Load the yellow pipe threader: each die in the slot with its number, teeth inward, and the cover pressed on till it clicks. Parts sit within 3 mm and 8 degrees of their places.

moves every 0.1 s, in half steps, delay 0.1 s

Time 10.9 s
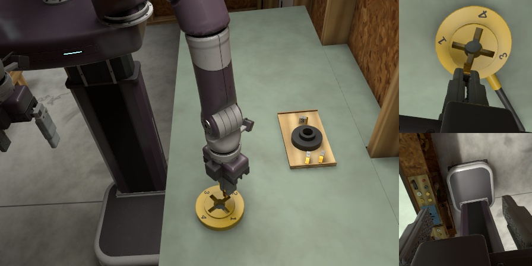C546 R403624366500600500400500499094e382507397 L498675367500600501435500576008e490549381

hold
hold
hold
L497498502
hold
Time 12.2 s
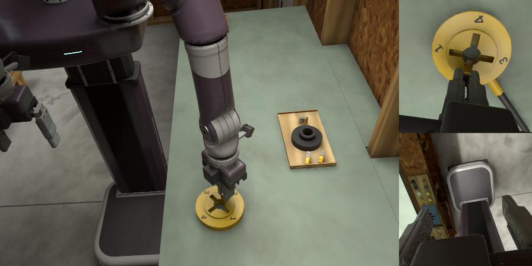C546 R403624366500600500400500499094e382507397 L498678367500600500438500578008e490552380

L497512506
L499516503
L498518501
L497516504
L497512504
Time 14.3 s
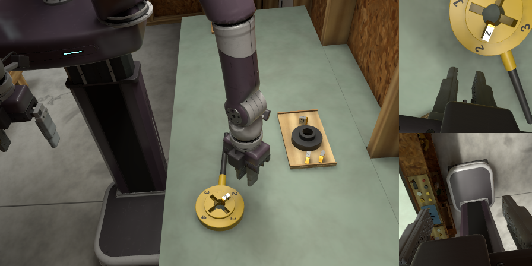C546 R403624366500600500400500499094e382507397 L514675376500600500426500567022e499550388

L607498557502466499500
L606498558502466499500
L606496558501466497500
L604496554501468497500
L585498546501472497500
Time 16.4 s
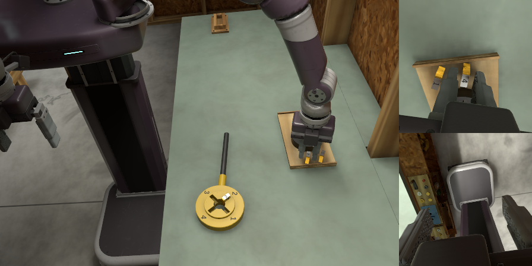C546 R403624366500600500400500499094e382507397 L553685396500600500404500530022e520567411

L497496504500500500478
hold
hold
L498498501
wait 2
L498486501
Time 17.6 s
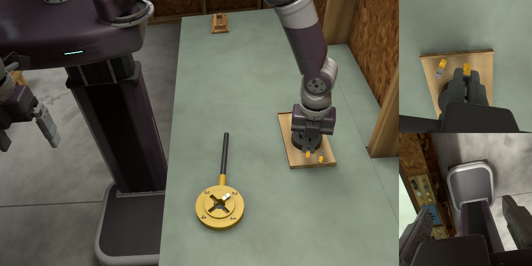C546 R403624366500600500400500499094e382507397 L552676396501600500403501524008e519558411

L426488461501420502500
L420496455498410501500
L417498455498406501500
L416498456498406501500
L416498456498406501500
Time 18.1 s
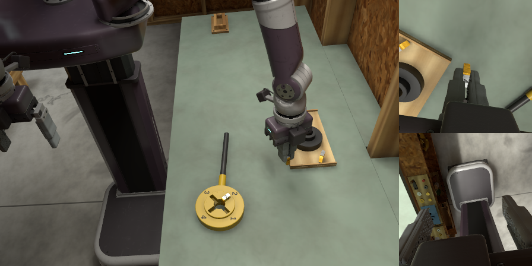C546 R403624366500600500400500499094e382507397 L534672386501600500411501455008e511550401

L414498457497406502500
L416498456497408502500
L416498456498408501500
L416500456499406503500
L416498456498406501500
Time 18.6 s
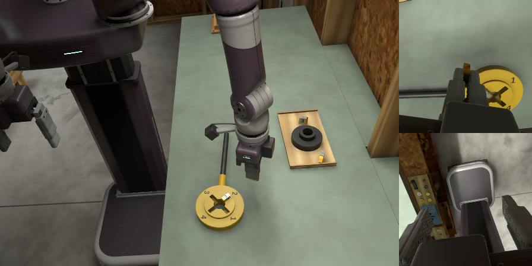C546 R403624366500600500400500499094e382507397 L512672374501600500474501403008e498548389

Re501500502 L416498456498408501500e448496451
L419502458497412502500
L433514466497426502500
L450522476498446501500
L470522487500470500500
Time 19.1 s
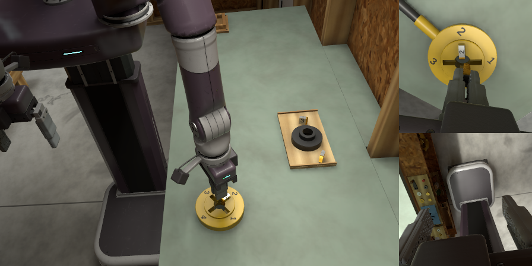C546 R403624366500600500400500499094e382507397 L492673363501600500550500413008e485548378

L486516496500488500500
L494508501498496501500
L498500501
hold
hold
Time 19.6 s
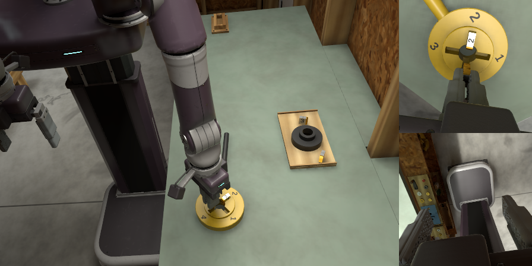C546 R403624366500600500400500499094e382507397 L489677361500600500562500422008e482552375

L499504503
L499512503503500501500
L498514501
L498512501500500500500
L497516502
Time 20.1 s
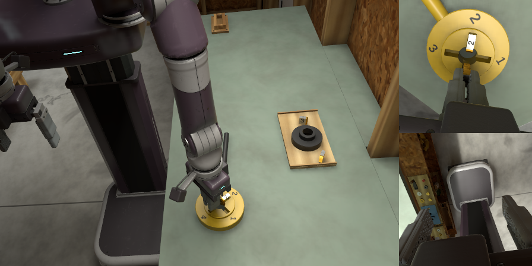C546 R403624366500600500400500499094e382507397 L489679361500600501562501422008e483554375

L497518502
L497516502
L497512502
hold
hold
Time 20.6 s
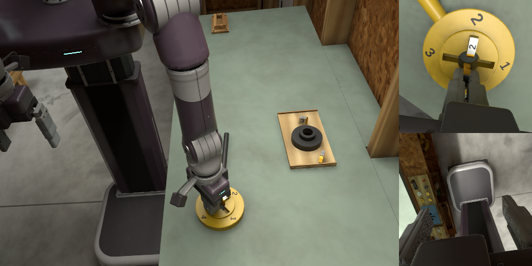C546 R403624366500600500400500499094e382507397 L488684361500600501562501422008e483558374

L499498503
hold
L499498503500500500514
hold
L498498501
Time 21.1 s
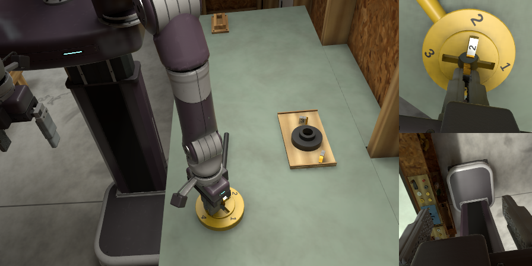C546 R403624366500600500400500499094e382507397 L489684361500600501562501422021e483559374

hold
L498496501
L499486503
L503472505500500500504
L519458513500496500500
L540454523500492500500
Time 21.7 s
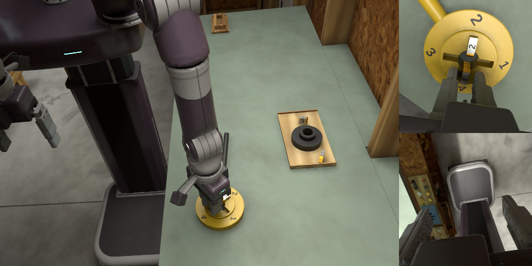C546 R403624366500600500400500499094e382507397 L489682361500600501562501422022e483556375

L574466539500488500500
L602484551500484500500
L615496557499482498500
L618498560501482497500
L618498560501480497500
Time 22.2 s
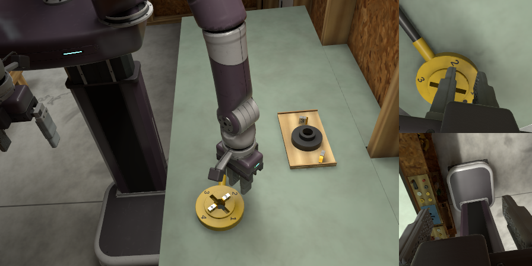C546 R403624366500600500400500499094e382507397 L509675371499600500571500429026e498551386

L617498561502480499500
L619498562501480497500
L619498562501480497500
L617498561501480497500
L613496558501482497500
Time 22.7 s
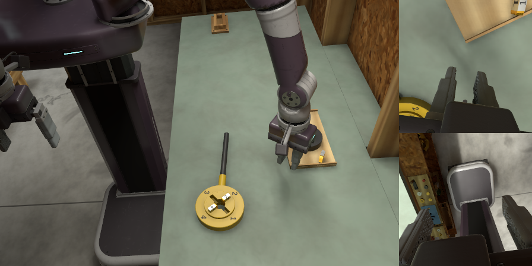C546 R403624366500600500400500499094e382507397 L540675386499600500582500443026e514556403

L594496548501484497500
L569498537501488497500
L537498521
L514498508502498499500
hold
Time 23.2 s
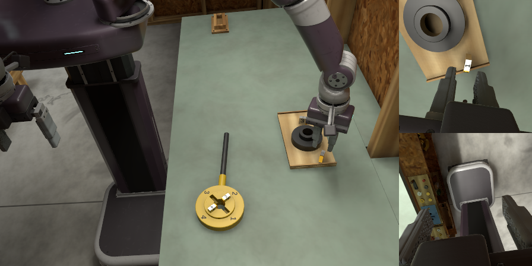C546 R403624366500600500400500499094e382507397 L562675396499600500588500453026e521563413

hold
hold
hold
L497512504
L497526504499500498500
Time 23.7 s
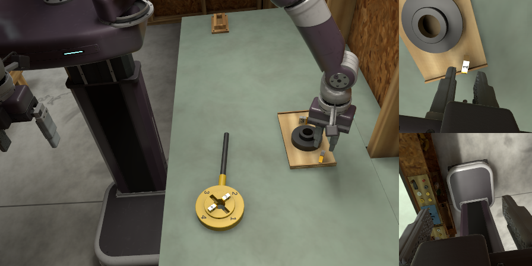C546 R403624366500600500400500499094e382507397 L562675396500600500589500453026e521564413

L497534504
L499534503
L498526501
L498516501
hold
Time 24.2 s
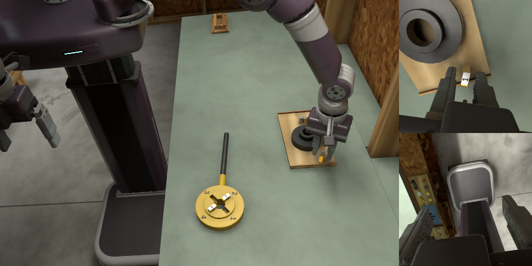C546 R403624366500600500400500499094e382507397 L562684396500600500589500453026e521572413

hold
hold
L498498501500500500474
hold
hold
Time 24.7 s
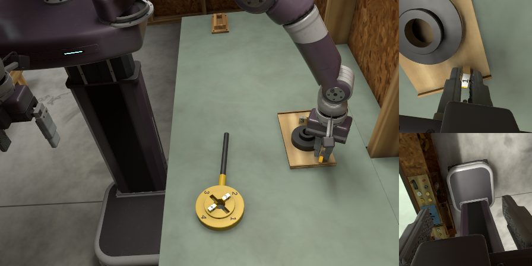C546 R403624366500600500400500499094e382507397 L562684396500600500589500454008e521573413

hold
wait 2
L497486504
L497470502500502500500
L491448496500508500500
L476436490500518500500
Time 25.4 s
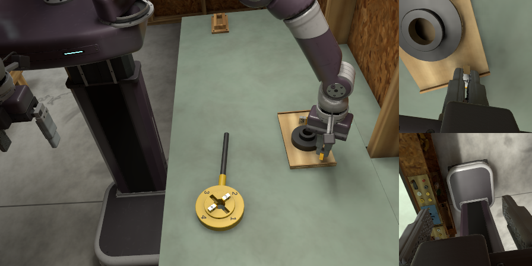C546 R403624366500600500400500499094e382507397 L562681396500600500588500452008e521570413

L449446474500542500500
L419470458501568502500
L398488445501586502500
L388496439501594502500
L382498437501600502500
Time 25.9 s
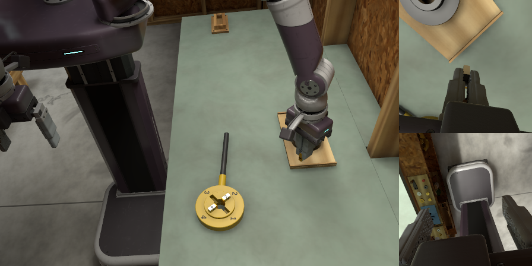C546 R403624366500600500400500499094e382507397 L544672386501600500552499414008e516554405

L381498438501600502500
L381498438501600502500
L382498437501600502500
L383500439499600503500
L387502442499596503500
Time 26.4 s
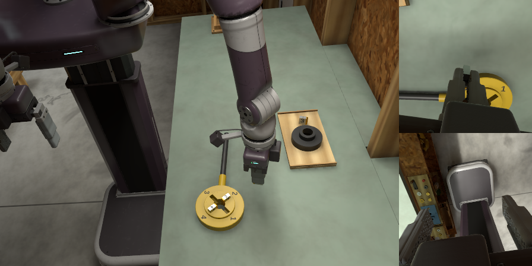C546 R403624366500600500400500499094e382507397 L514672370501600501465501406008e500549389

L406512452499578503500
L430522466500558500500
L460522481498534501500
L483516494498514501500
L496508497
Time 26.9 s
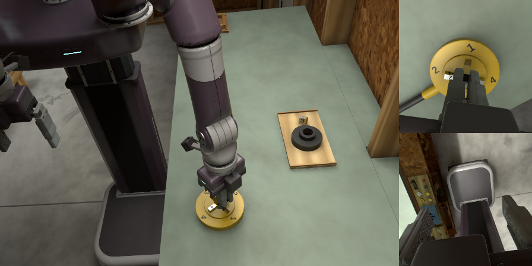C546 R403624366500600500400500499094e382507397 L496676361500600500422500438008e487551378

L498502501
hold
hold
L497504502502502499500
L497512502
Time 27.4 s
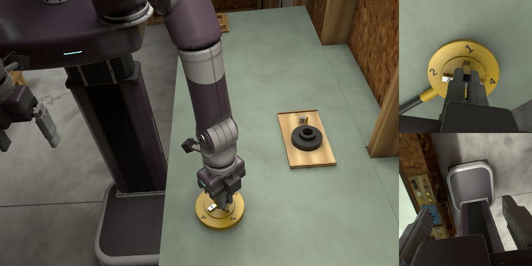C546 R403624366500600500400500499094e382507397 L496677361500600500421500438008e487553378

L498514501500502500500
L498512501
L498514501
L498518501
L498518501
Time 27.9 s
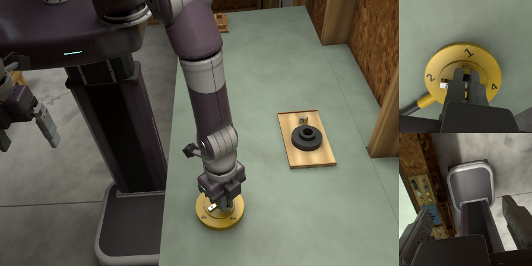C546 R403624366500600500400500499094e382507397 L496682360500600500421500439008e487556377

L500512500
L498504501
hold
hold
L498498501500500500514
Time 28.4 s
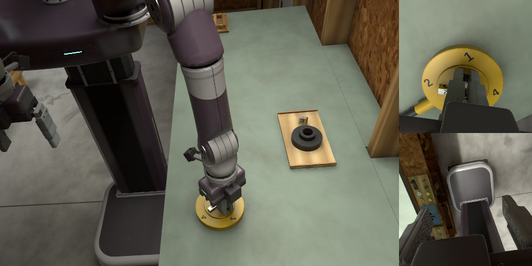C546 R403624366500600500400500499094e382507397 L496684360500600500421500439008e487559377

hold
hold
hold
L499496503
L499486503
L501474506500500500496
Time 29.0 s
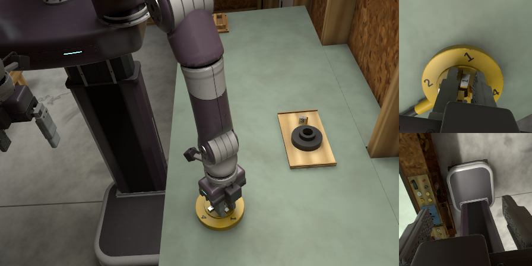C546 R403624366500600500400500499094e382507397 L496684360500600500421500439022e487559377

L512460521500496500500
L529452539500490500500
L552466565500484500500
L572484583500480500500
L582496596500478500500
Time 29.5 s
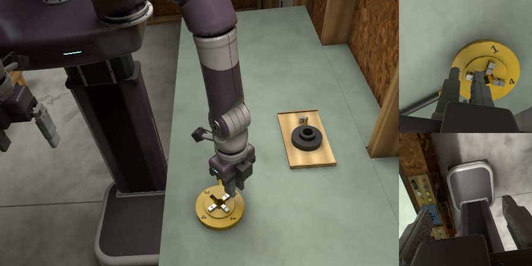C546 R403624366500600500400500499094e382507397 L505675370500600500426500433018e493551383

L582498601502476499500
L583498603502476499500
L584498602502476499500
L584498602502476499500
L583498603502474499500
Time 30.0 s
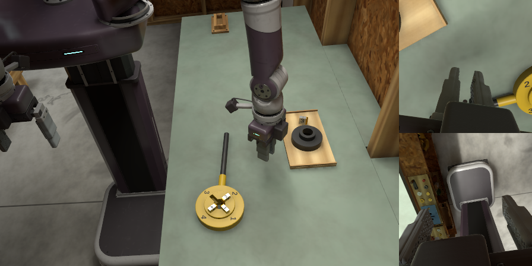C546 R403624366500600500400500499094e382507397 L527675395500600500442500419018e510550403

L584498602501474497500
L584498602502476499500
L583498603502476499500
L580498597502478499500
L566498580501482497500
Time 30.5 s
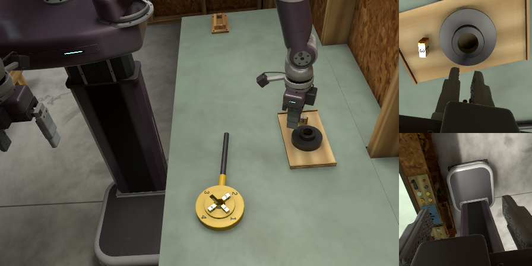C546 R403624366500600500400500499094e382507397 L549675420500600499461499408018e521553425

L548498560502486499500
L527498535502490499500
hold
L501498502
L498498501
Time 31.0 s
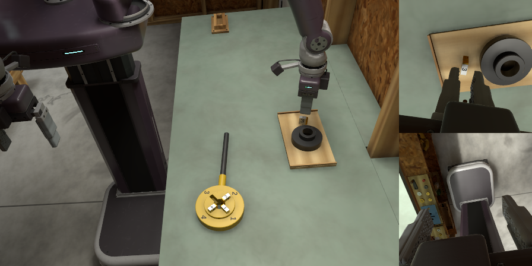C546 R403624366500600500400500499094e382507397 L558675431500600500470500405018e524557435

hold
hold
L495512503
L491526505
L493536504
L497534502
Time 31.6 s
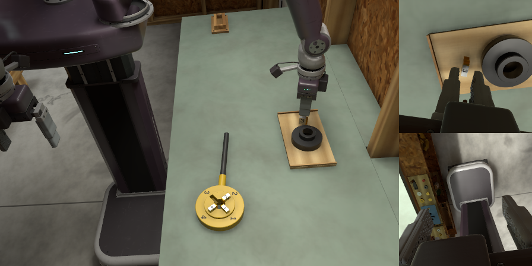C546 R403624366500600500400500499094e382507397 L557678431500600500470500405018e524559435

L496526500
L498516501
L498506501
hold
hold
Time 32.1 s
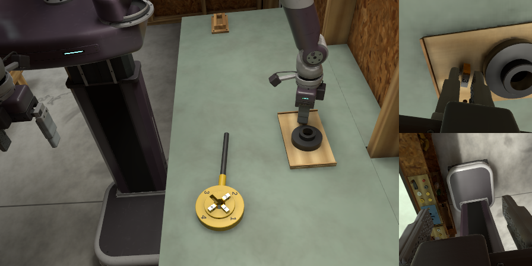C546 R403624366500600500400500499094e382507397 L557684431500600500470500405018e525565435

L498498501500500500482
hold
hold
hold
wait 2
L498486501
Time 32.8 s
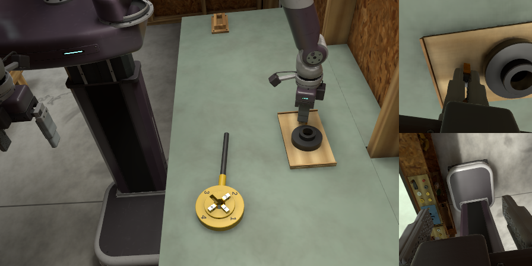C546 R403624366500600500400500499094e382507397 L557684431500600500470500405008e525565435

L497472499
L490448494500502500500
L480434484500506500500
L455446461500512500500
L431472438501518502500
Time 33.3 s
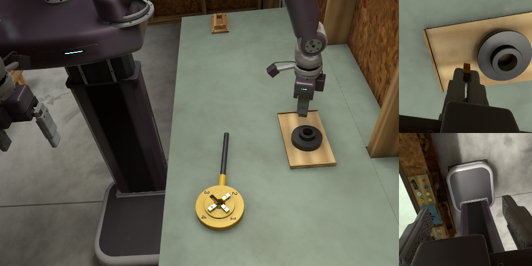C546 R403624366500600500400500499094e382507397 L555674429501600500467500406008e523556434

L411490419501522502500
L402496411498524501500
L398498408498526501500
L398498408499526503500
L397498406499526503500
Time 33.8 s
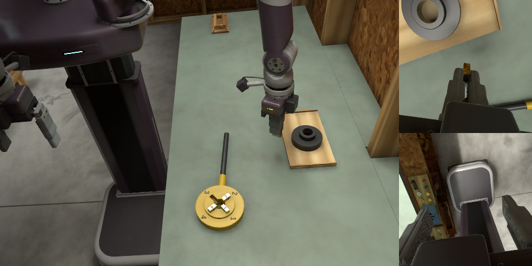C546 R403624366500600500400500499094e382507397 L531672407501600501448501415008e516547417

L395500407498526501500
L395500407498526501500
L398498408498526501500
L397500411500526500500
L402504415500524500500
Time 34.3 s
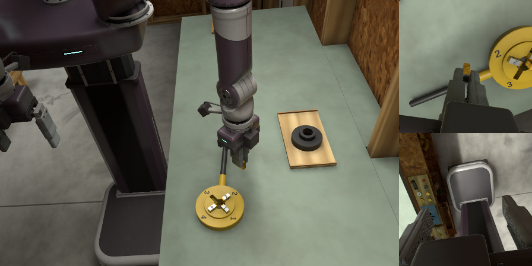C546 R403624366500600500400500499094e382507397 L505672383500600500430500429008e500545394

L419512429500520500500
L442520445500514500500
L467522470500508500500
Re500498500 L486516487e483520494
Le492510502
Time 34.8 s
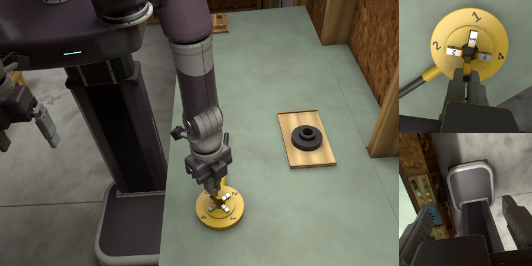C546 R403624366500600500400500499094e382507397 L490676369500600500421500439008e485550379

hold
hold
hold
L499506503
L499514503502498499500
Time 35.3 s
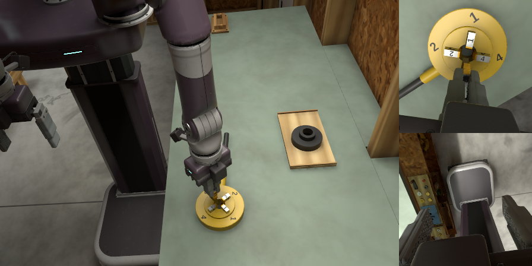C546 R403624366500600500400500499094e382507397 L489677369500600500421500439008e484551379

L499514503
L498512501
L497514502
L497518502
L497516504
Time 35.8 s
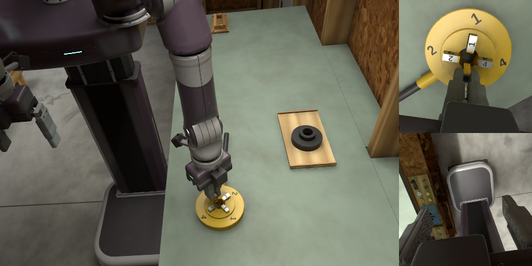C546 R403624366500600500400500499094e382507397 L489682369500600501422501438008e484555379

L497512504
hold
L498500501
hold
hold
L498498501500500500514
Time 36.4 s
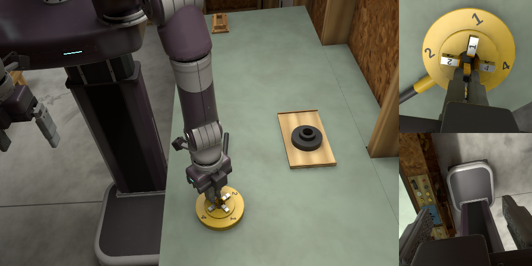C546 R403624366500600500400500499094e382507397 L489684369500600501422501438008e484558380

hold
hold
hold
L497492504
L499480503
L509466509500500500540
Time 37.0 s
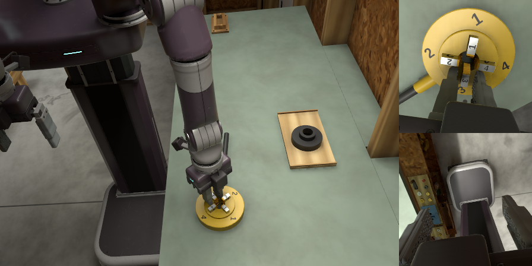C546 R403624366500600500400500499094e382507397 L489684369500600501422501438022e484558379

L528454521500500500540
L554458539500500500530
L581476558
L598492569
L606498574
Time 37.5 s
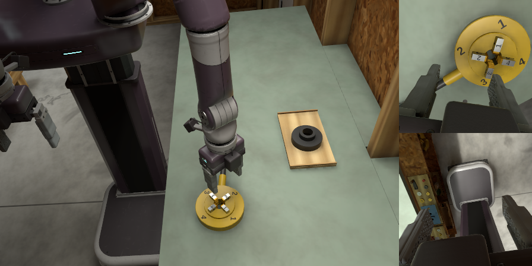C546 R403624366500600500400500499094e382507397 L500675377500600500421500438066e493549386

L608498575
L609496576
L609496576
L608498577
L609498576
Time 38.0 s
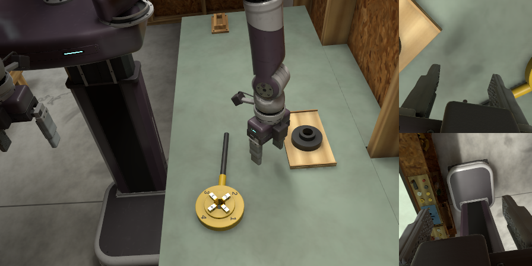C546 R403624366500600500400500499094e382507397 L528675395499600500421499438066e512550405

L607498576
L593498567
L572498556
L547496535
L523496517
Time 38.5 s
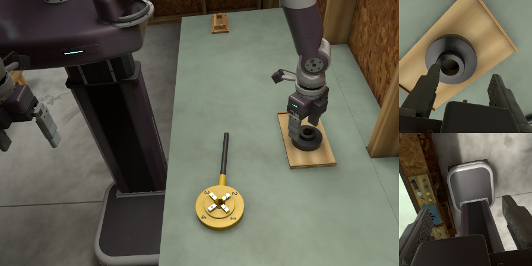C546 R403624366500600500400500499094e382507397 L553675412499600500421499438066e522556421

L506498506501500497500
hold
L498498501
hold
hold
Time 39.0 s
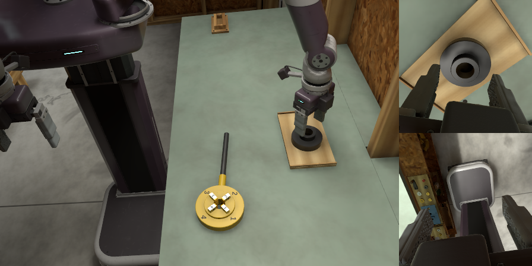C546 R403624366500600500400500499094e382507397 L557675414500600500421500438066e523557423

L497512502
L495526503
L497534504
L499534503
L498526501
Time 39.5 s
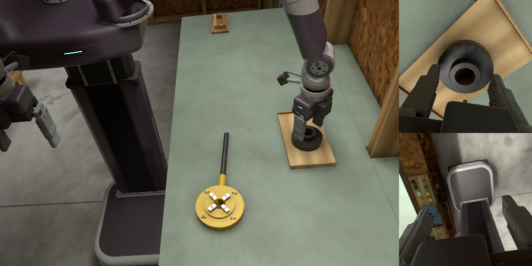C546 R403624366500600500400500499094e382507397 L556681414500600500421500438066e523562423

L497516502
hold
L497500502
hold
L498498501500498500460
L498498501500498500460
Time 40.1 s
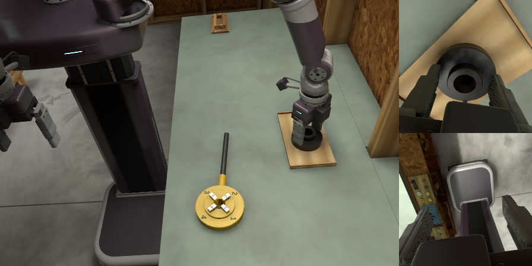C546 R403624366500600500400500499094e382507397 L556684414500600500421500438066e523566423

L498498501500500500460
L498498501500500500490
L498498501500500500490
L498498501500500500490
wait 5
L497486502
L496472500
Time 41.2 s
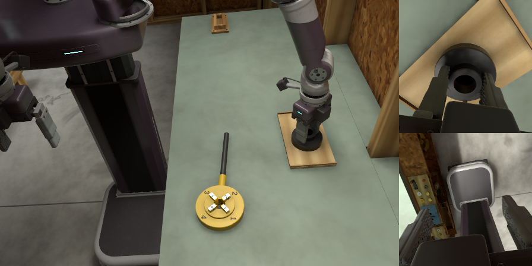C546 R403624366500600500400500499094e382507397 L556684414500600500422500437042e523566423

L485450490
L466436476
L440450454
L414474433
L399492422
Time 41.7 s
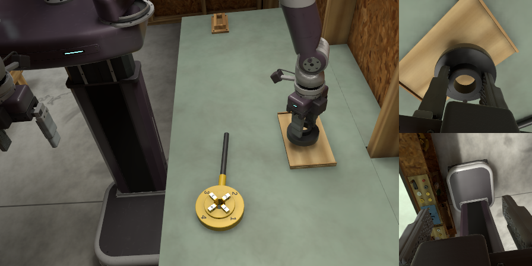C546 R403624366500600500400500499094e382507397 L550674409501600500422501437042e520553419

L395496419498502501500
L394496417
L392496418
L392496418
Re500500500 L392498418e436496419
